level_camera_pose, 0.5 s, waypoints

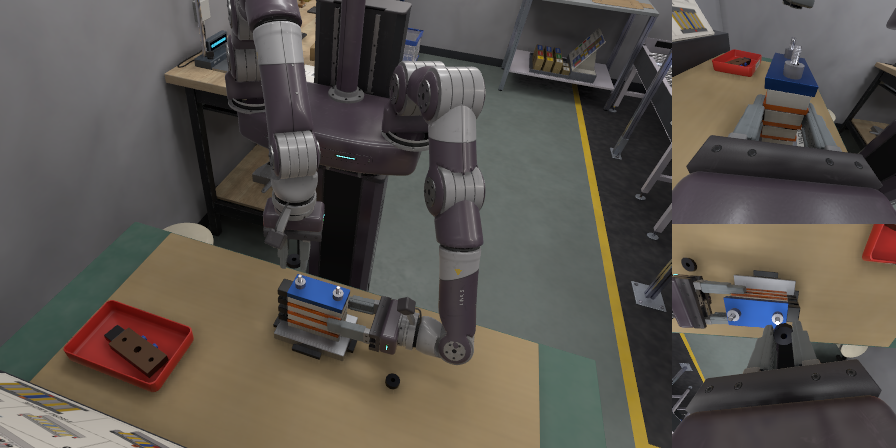R -42 572 540, -1 100 0, -100 -1 5, 25. L 46 691 514, -94 11 32, 32 1 95, 52. Base. Camera 784, 4 66 75, 100 -6 0
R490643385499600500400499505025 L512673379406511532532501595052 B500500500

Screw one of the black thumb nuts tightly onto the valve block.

R492642385500600501400500492015 L512673379406510532532501595042
